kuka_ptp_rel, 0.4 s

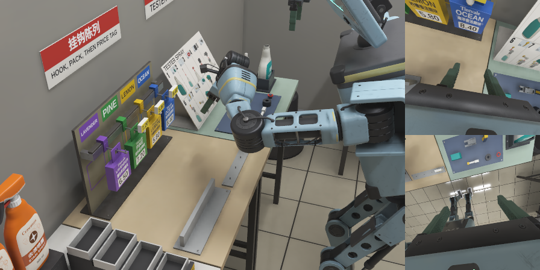R joints 3 134 56 111 -42 96 -127, 357 -243 445, 0 0 -100, 0 -100 0, 110. L joints 99 14 -70 90 48 -95 67, 603 30 200, 50 -1 -87, 0 -100 1, 57. Torso joints 436. Base. Camera 127 1355 997, 29 -78 -55, -94 -34 -2

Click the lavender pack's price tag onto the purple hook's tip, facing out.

L: PTP_REL {A1 -7.79, A2 -0.09, A3 -4.22, A4 11.90, A5 -5.77, A6 -3.38, A7 10.20}
